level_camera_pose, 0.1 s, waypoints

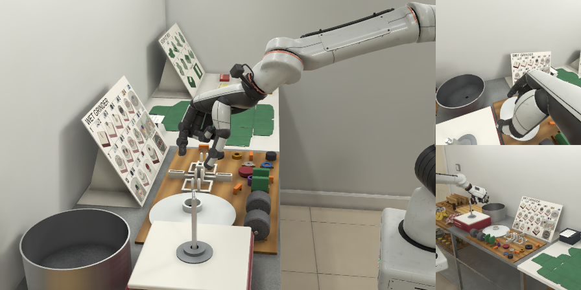R -45 498 1056, -31 90 -29, -68 0 73, 44, tips 21 21 177, 21 112 178, 9 62 106, -14 57 94, -31 55 84. Base. Camera 1541, 0 41 91, 100 -1 0
R489625514469590471432500573044t500500500i500500500m500500500r500500500l500500500 B500500500

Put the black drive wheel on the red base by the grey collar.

R491630542464591478447499585045m500499500r500500499 B500501500
